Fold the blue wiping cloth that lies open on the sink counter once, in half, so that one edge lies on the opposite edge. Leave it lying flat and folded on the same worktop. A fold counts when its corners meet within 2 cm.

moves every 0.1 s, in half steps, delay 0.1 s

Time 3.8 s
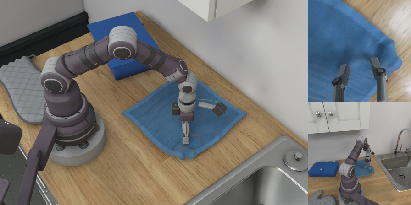C549 R516724416500600500499500400035e482644414

R501520501500500500491
R502508504
R500502508500500500490
R500502511500500500490
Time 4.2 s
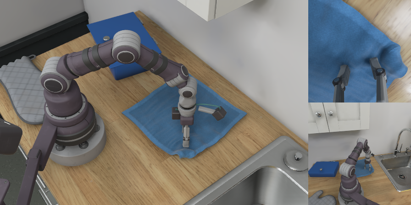C549 R516726417500600500499500400028e483645414

R499504513500500500490
R499504513500500500490
R499504513500500500490
R499504510500500500492
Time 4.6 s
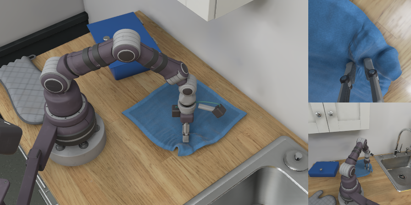C549 R516726418500600500498500400012e483645415

R499504507500500500494
hold
hold
hold
hold
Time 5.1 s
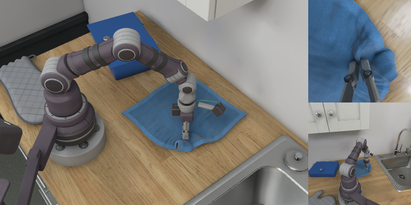C549 R516726419500600500498500400004e483645416

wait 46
R499484501
R499460501
R499438501
R500424500
R500422500
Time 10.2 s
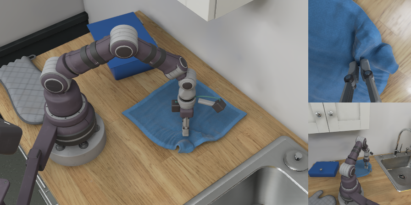C549 R516720419500600500498500400004e480640416

R500430500
R499452501
R500474500
hold
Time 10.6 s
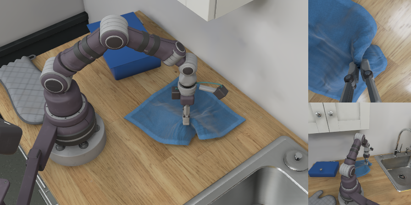C549 R516710419500600500499500400004e476636416

hold
hold
hold
R499484510
R499468518
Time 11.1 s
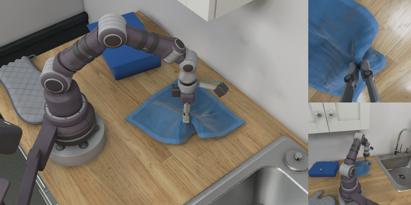C549 R516709419500600500498500400004e476636416

R501456534
R500456544
R501462552
R499472551
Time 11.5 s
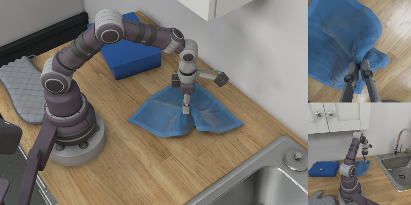C549 R516702425500600500498500400004e474634419

R500482538
hold
hold
hold
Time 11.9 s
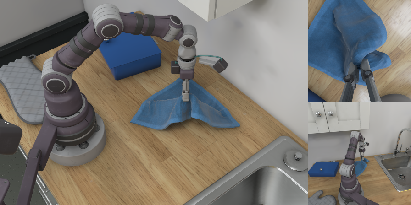C549 R516699430500600500499500400004e474633421

hold
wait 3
R500502503486500501500
R500502506469500501500
R502502510458500502500
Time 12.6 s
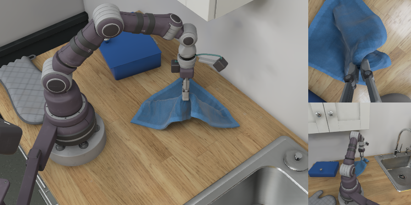C549 R516700431500600493498493400004e474634424

R500500511453500500500
R500500511450500500500
R499500513450500500500
R499502513450500500500
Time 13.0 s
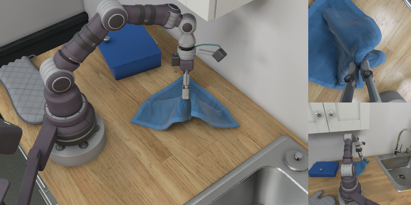C549 R517700432499594467499467406004e475640437

R500502511452500499500
R500500508466500498500
hold
R500500503
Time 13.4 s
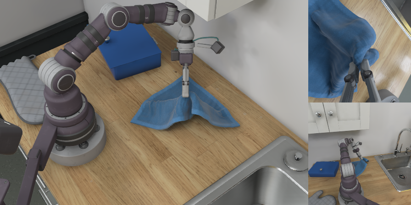C549 R517700434499585448498448415004e474649446

R500500500497500500500
hold
R500500500
hold
R500510506503500500500
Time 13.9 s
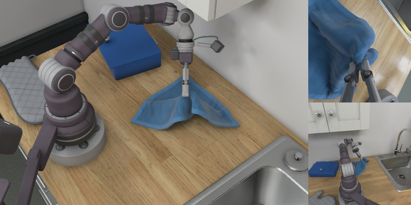C549 R517700434499585447498447415004e474649446

R500528511508500500500
R501544523514500499500
R500552533517500499500
R500550541520500499500
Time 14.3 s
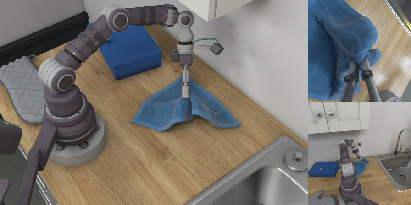C549 R517705436499587451498451413004e475650445

R500546550520500499500
R501542555523500499500
R501540558523500499500
R502540557524500501500
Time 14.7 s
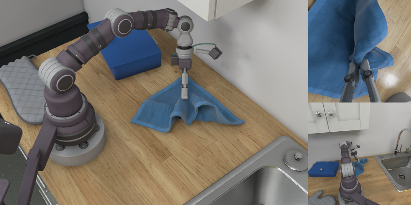C549 R517712444499592461498461408004e477654445

R502540551524500501500
R501534537520500499500
R501522523
hold
